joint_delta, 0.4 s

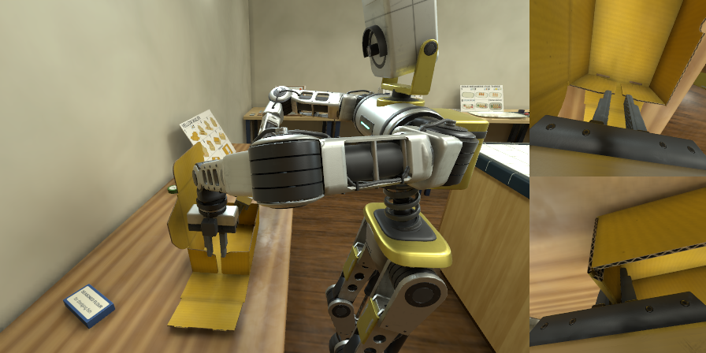R joints 96 21 -126 103 -123 55 -82, 478 -85 34, 43 1 -90, 0 100 1, 11. L joints 97 34 -115 92 -85 68 -34, 474 158 85, 1 -1 -100, -100 0 -1, 24. Torso joints 467. Base. Camera 302 670 517, 9 -91 -40, -100 -9 -1

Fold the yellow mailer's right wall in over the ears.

R477492494476488490500498 L487493495484499495493501 T499 B500500500
